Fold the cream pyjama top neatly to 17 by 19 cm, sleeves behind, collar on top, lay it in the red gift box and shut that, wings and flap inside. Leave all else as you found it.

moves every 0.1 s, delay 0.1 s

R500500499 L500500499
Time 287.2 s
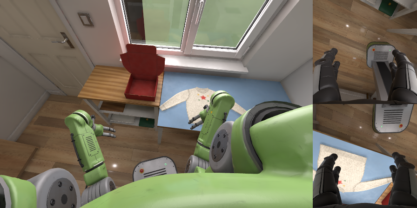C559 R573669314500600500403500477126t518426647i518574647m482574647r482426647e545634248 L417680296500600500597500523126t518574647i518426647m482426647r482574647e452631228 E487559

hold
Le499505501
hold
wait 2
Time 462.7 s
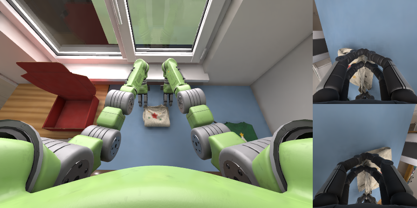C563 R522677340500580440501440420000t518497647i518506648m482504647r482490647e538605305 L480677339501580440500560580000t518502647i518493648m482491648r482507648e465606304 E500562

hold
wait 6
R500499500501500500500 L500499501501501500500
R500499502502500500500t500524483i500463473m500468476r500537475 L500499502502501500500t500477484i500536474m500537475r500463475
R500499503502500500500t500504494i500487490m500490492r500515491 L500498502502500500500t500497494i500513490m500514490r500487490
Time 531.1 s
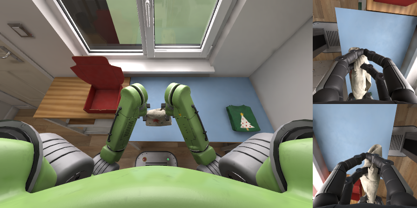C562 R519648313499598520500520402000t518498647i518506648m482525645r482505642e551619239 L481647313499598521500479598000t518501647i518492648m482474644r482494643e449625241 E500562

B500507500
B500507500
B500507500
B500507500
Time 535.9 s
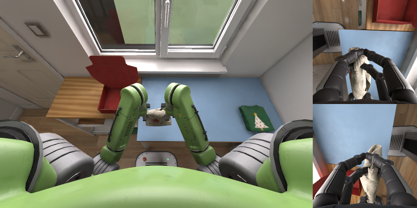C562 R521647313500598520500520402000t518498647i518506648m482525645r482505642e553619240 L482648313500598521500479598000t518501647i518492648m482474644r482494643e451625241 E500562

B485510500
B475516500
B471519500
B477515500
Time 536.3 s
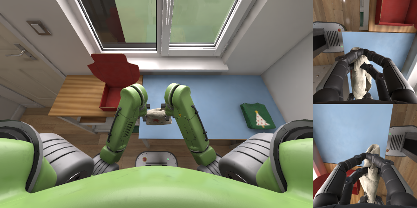C563 R520648312500598520500520402000t518498647i518506648m482525645r482505642e553619238 L482648312499598521500479598000t518501647i518492648m482474644r482494643e451625240 E500562

B489508500
B499508500
B502518500
B502531500
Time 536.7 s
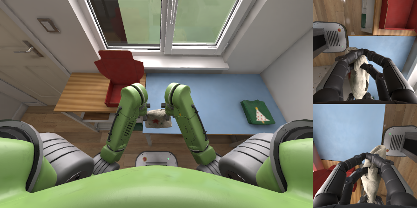C562 R521647315500598521500521402000t518498647i518506648m482525645r482505642e555619243 L483647315500598522500478598000t518501647i518492648m482474644r482494643e452625244 E500562

B501543500
B500552501
B499557501
B499557501
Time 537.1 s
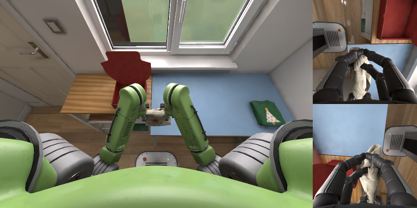C563 R519647313500598520501520402000t518498647i518506648m482525645r482505642e555619239 L481648312500598521500479598000t518501647i518492648m482474644r482494643e453625240 E500562

B500554500
B500549500
B500540500
B500530500
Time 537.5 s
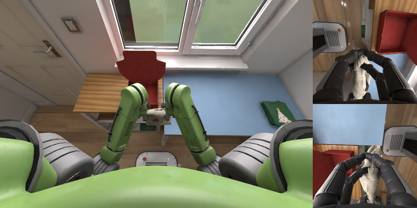C562 R521647313501598520500520402000t518498647i518506648m482525645r482505642e557619239 L483648313500598521500479598000t518501647i518492648m482474644r482494643e455625241 E500562

B500517500
B501508501
B506512501
B513525502
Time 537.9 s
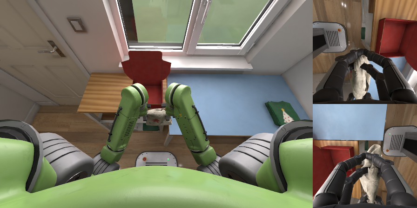C562 R522647314500598521500521402000t518498647i518506648m482525645r482505642e555619240 L483647313500598521500479598000t518501647i518492648m482474644r482494643e453625242 E500562

B519537503
B521541504
B519539503
B513528502
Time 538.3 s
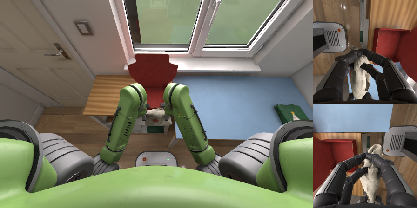C562 R519647313500598520501520402000t518498647i518506648m482525645r482505642e555619239 L481648313500598521500479598000t518501647i518492648m482474644r482494643e453625240 E500562

hold
hold
hold
hold
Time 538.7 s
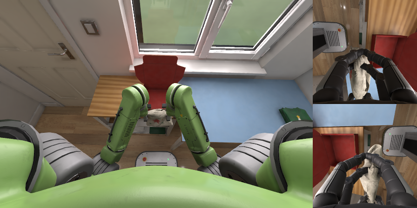C563 R522647313500598520500520402000t518498647i518506648m482525645r482505642e556619238 L484648312500598521500479598000t518501647i518492648m482474644r482494643e453625241 E500562

hold
hold
hold
hold
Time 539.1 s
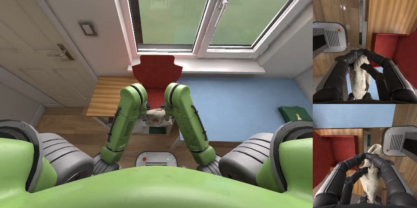C562 R520647313500598520500520402000t518498647i518506648m482525645r482505642e553619239 L482648313500598521500479598000t518501647i518492648m482474644r482494643e451625241 E500562

hold
hold
hold
hold
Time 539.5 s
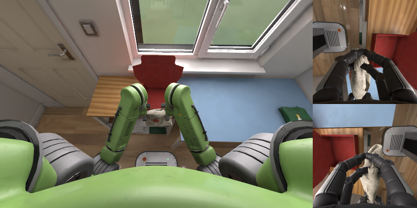C562 R521647313500598520500520402000t518498647i518506648m482525645r482505642e553619240 L482647313500598521500479598000t518501647i518492648m482474644r482494643e451625241 E500562

hold
hold
hold
hold
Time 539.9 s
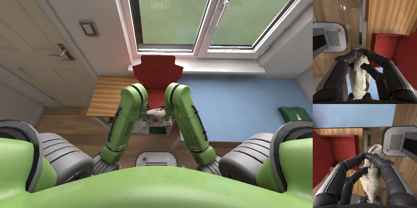C562 R521647313500598520500520402000t518498647i518506648m482525645r482505642e554619239 L483648313500598521500479598000t518501647i518492648m482474644r482494643e452625241 E500562

hold
hold
hold
hold
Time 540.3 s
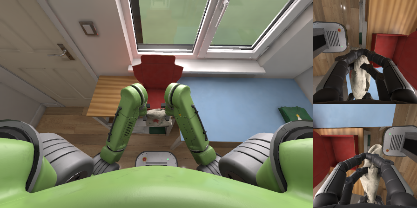C562 R521647313500598520500520402000t518498647i518506648m482525645r482505642e553619240 L482648313500598521500479598000t518501647i518492648m482474644r482494643e451625241 E500562

hold
hold
hold
hold
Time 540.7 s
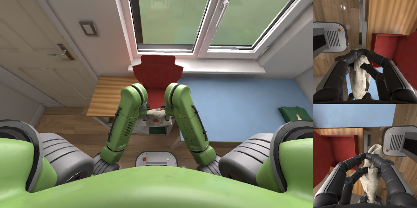C562 R521647313500598520500520402000t518498647i518506648m482525645r482505642e554619239 L483648313500598521500479598000t518501647i518492648m482474644r482494643e451625241 E500562

R500500501 L500500501
R500500503 L500500503
R500499505 L499499505
R500499506 L499499506e501496504
R500500506 L500499507
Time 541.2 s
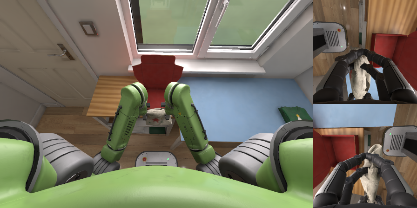C562 R521647315500598520500520402000t518498647i518506648m482525645r482505642e553619241 L482648315500598521500479598000t518501647i518492648m482474644r482494643e452625242 E500562

R500500507 L500499507
R500500509 L500500509
R499499510 L500500510
R499499511 L500499511
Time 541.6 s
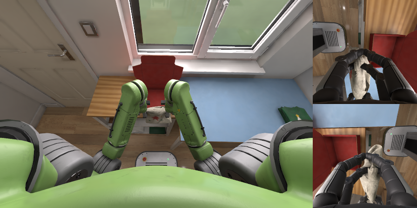C562 R521648318500598520500520402000t518498647i518506648m482525645r482505642e551619243 L482648318500598521500479598000t518501647i518492648m482474644r482494643e453625245 E500562

R500499512 L500499512
R500500513 L500499513
R500500514 L500500514
R500499515 L499500515
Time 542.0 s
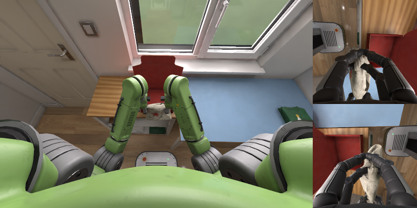C562 R520648324500598520500520402000t518498647i518506648m482525645r482505642e549619248 L482648324500598521500479598000t518501647i518492648m482474644r482494643e455625249 E500562

R500500515 L499500515
R499500516501501501500 L500500516
R499500516 L500500516
R500500516 L499500516
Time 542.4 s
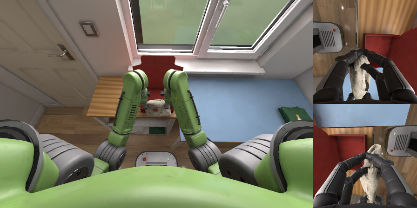C562 R520649331500598520500520402000t518498647i518506648m482525645r482505642e547619254 L482649331500598521500479598000t518501647i518492648m482474644r482494643e457625255 E500562

R500500516 L499500516500501500500
R500500516 L500500517
R500501516 L500500517
R500503517 L500502517
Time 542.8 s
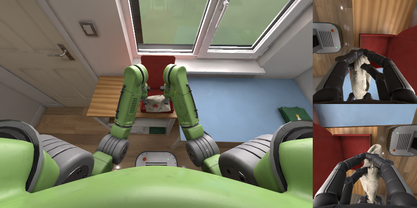C562 R520649338500598520499520402000t518498647i518506648m482525645r482505642e545619260 L482649338500598520501480598000t518501647i518492648m482474644r482494643e459624262 E500562

R500504518 L500503517
R500506518 L500506518
R499507518 L499508518
R499508517 L499509517
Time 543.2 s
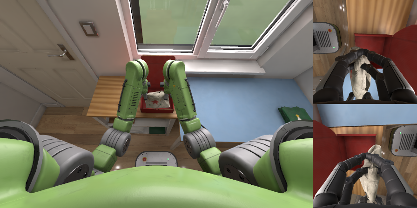C562 R520651347500598520500520402000t518498647i518506648m482525645r482505642e543619266 L482651347500598520501480598000t518501647i518492648m482474644r482494643e461624268 E500562

R500510516 L500510516
R500511513 L500510514
R500511510 L500511511
R500511507 L500512507
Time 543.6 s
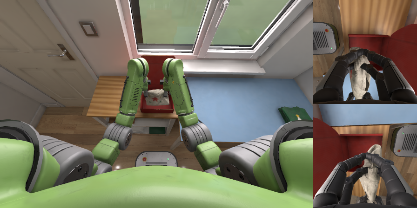C563 R520656354500598520499520402000t518498647i518506648m482525645r482505642e542620272 L482656354500598520501480598000t518501647i518492648m482474644r482494643e462625274 E500562

R500512505 L500512504
R500515502 L500514502
R500516501 L500516502
R500517501 L500518502
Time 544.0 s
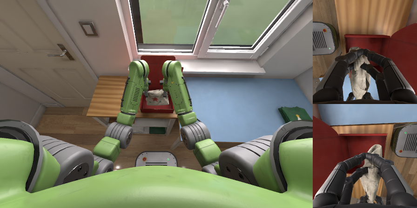C563 R520662357500598520500520402000t518498647i518506648m482525645r482505642e542622273 L482662357500598520501480598000t518501647i518492648m482474644r482494643e462627275 E500562

R500518501 L500519501
R500518500 L500518500
R500517500 L500516499
R500515499 L500515498
